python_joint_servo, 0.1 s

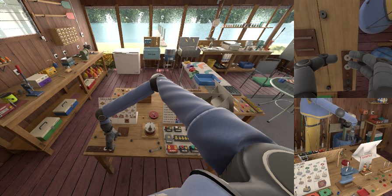R joints 81 11 -113 97 -67 -12 25, 635 81 80, -1 0 -100, -87 49 1, 28, tips 0 -26 158, 15 25 160, -15 24 160. Torso joints 922. Base. Camera 139 -35 936, 72 -29 -63, -37 -93 0
arm.servo_j([1.411, 0.192, -1.970, 1.697, -1.164, -0.207, 0.430])
arm.gripper.move(0.028)
arm.move_thumb(0.000, -0.026, 0.158)
arm.move_index(0.015, 0.025, 0.160)
arm.move_middle(-0.015, 0.024, 0.160)
torso.move(0.922)
base.move(0.000, 0.000, 0.000)

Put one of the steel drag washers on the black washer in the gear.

arm.servo_j([1.370, 0.124, -1.984, 1.620, -1.135, -0.228, 0.396])
torso.move(0.923)
base.move(0.000, 0.000, -0.001)
